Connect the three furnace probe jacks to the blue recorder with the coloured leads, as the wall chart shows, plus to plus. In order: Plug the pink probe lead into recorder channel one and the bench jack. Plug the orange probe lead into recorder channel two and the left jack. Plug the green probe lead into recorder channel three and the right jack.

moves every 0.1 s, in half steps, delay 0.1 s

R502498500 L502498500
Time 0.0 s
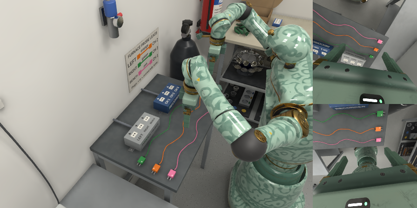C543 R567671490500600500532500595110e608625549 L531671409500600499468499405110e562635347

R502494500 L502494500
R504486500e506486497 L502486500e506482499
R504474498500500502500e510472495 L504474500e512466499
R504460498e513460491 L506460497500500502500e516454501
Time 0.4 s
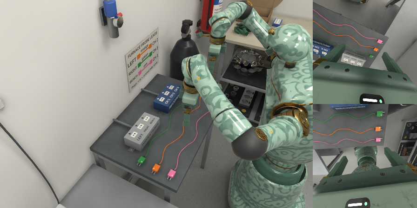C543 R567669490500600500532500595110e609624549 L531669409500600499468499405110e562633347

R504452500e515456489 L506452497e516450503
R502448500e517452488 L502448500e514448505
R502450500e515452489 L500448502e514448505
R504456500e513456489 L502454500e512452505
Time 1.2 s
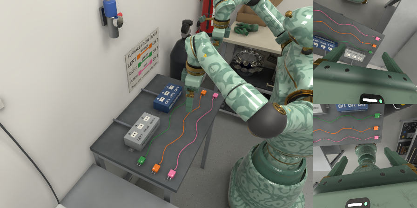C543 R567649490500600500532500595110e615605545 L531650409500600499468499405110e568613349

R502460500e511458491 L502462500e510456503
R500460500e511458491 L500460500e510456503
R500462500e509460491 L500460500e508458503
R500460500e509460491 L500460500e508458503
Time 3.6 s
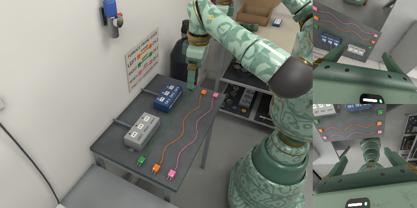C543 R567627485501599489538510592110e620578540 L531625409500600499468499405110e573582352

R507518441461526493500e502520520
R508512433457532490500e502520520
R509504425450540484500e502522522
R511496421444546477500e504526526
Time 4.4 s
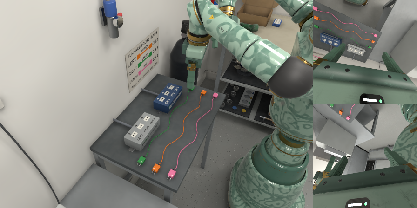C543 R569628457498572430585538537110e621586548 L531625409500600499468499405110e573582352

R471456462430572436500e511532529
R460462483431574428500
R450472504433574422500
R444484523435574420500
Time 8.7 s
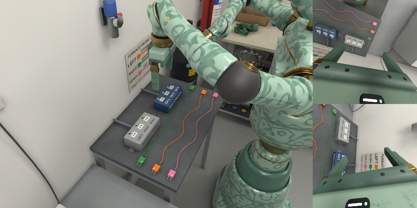C543 R525651482418550471446416506110e611609556 L502625407500600499462499407110e541582347

B528525489
B528524489
R502498500 B528524489
B527523489
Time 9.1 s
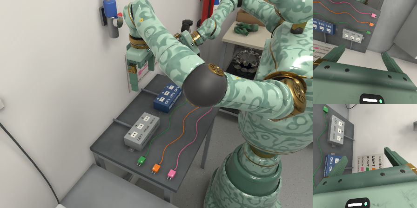C543 R511651481417550474447416508110e600609552 L486625406500600499459499409110e523582346

B525522489
B524521490
B523520491
B521518492
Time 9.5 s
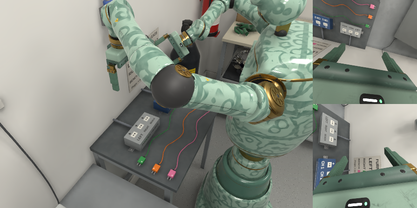C543 R499651480417550477447416510110e590609549 L472625407500600499456499410110e507582345

B518516493
B516514494
B514512495
B511510495
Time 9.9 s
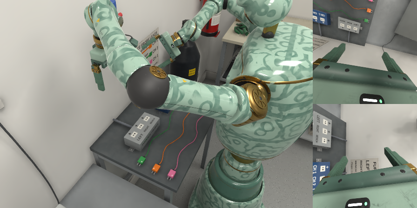C543 R490651480416550479447416511110e583609546 L461625407500600499454499411110e495582345

B508507496
B505504498
hold
hold
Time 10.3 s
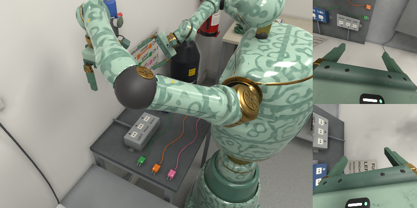C543 R486651480416550479447416511110e579609545 L456625408500600499453499411110e489582345

hold
hold
hold
E493503
E474514
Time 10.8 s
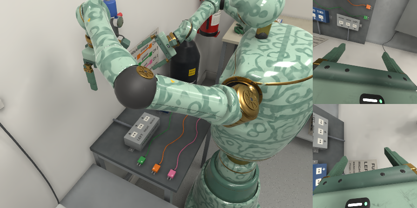C543 R486651480416550479447416511110e579609545 L456625408500600499453499411110e489582345

E451526
E440533
E450527
hold
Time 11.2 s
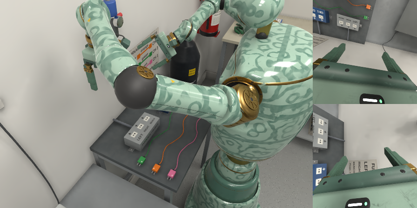C543 R486651480416550479447416511110e579609545 L457625408500600499453499411110e489582345

hold
hold
hold
hold
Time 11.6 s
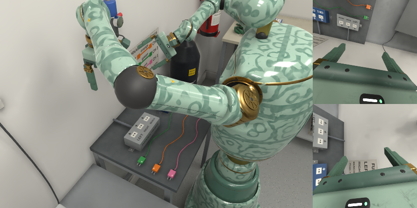C543 R486651480416550479447416511110e579609545 L457625408500600499453499411110e489582345

hold
R517508506503504496500 L515512494495506498500
R535520517506506490500 L530526488492512498500
R548540533511512483500 L547542481486518496500
R553558546516518475500 L560556476481522495500
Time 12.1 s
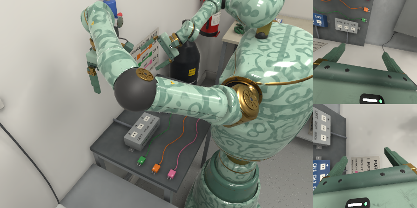C543 R491654483418555484443418511110e581609546 L461629406501600495448496414110e489583343

R554576557518522467500 L569568471476528493500
R556590563521524463460 L574576468472532490500
R557598557522524465460e482500492 L577580469471534489500
R563600547522524465460 L575584470471534489460
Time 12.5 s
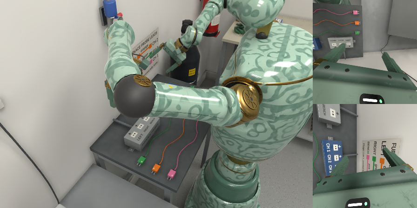C543 R501668493429571501430430510103e583608547 L473642401503598479433486427110e489586342

R569600537520524466474 L570586470470536491460
R573598528519522469500 L567584472470536491460
R580596520517520470500 L566586475469536490468
R583590513518520471500e463548484 L562588475471536489500
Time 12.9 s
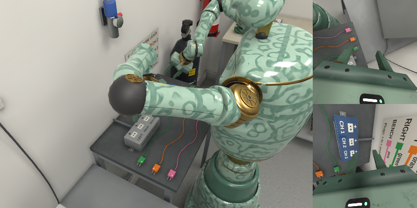C543 R515689502450583523417446514046e578612545 L488660394500591458416477451069e484590348

R592586509518520471500e472564486 L559590474469538490500e469558577
R597580506518520471500e482576487 L555592476469538490500
R602570503517520470500e485570485 L551592481469538490500
R608560502517520470500e491568484 L548592483468538488500
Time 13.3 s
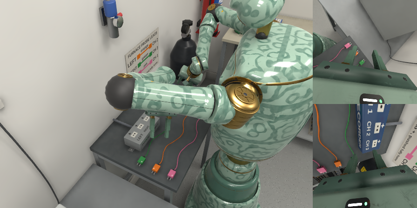C543 R534708504472587539410462520046e572625542 L501679389492578438405476482046e478602365

R617548504519520469500e498568485 L543594483468538488500
R619536505521522468500e496558484 L537592484469538490500
R625524506522524465500 L532592487469540490500
R624510509523526462500 L526590490471540489500
